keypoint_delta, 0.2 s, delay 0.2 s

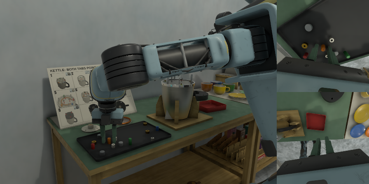R 468 98 1238, 1 100 -1, 71 0 71, 16. L -115 374 771, 0 100 -2, 100 0 -7, 30. Base. Camera 395, 0 23 97, 100 0 0

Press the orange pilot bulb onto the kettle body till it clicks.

R500500500 L500501500479499502521499499
